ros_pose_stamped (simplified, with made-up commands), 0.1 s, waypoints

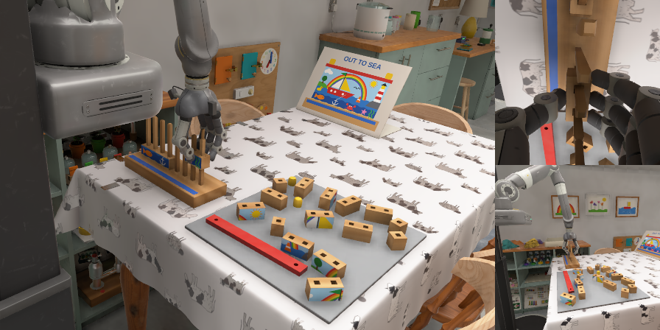R 453 162 128, 4 -2 -100, 100 0 4, 25, tips 0 -25 175, 30 24 178, 0 24 178, -30 23 178. Base. Camera -275 -646 612, 68 59 -43, 68 -73 8
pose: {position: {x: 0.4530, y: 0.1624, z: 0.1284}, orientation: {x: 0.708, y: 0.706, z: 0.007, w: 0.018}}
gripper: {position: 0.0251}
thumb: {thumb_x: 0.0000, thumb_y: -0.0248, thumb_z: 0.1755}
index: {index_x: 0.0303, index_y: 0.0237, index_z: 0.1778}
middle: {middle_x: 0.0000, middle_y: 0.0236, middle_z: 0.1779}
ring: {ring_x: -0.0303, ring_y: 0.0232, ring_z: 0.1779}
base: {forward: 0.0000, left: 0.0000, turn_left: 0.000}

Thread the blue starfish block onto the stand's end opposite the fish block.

pose: {position: {x: 0.4531, y: 0.1622, z: 0.0956}, orientation: {x: 0.708, y: 0.706, z: 0.010, w: 0.018}}
gripper: {position: 0.0101}
thumb: {thumb_x: 0.0000, thumb_y: -0.0128, thumb_z: 0.1715}
index: {index_x: 0.0303, index_y: 0.0166, index_z: 0.1757}
middle: {middle_x: 0.0000, middle_y: 0.0186, middle_z: 0.1759}
ring: {ring_x: -0.0303, ring_y: 0.0154, ring_z: 0.1757}
base: {forward: 0.0003, left: 0.0000, turn_left: 0.001}
